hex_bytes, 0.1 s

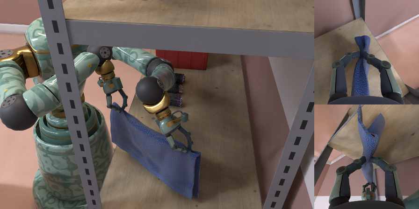R -107 539 683, 28 93 -26, 67 1 74, 1, tips 0 -5 93, 0 7 93. L 66 541 522, 50 74 -45, -66 0 -75, 1, tips 0 -3 94, 0 -14 94. Camera 1341, 0 61 80, 100 1 0

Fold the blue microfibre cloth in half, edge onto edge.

8067FD7EA8067F4823FFF80080080080080080080F82C7E87E1802821FFF800800800800800800
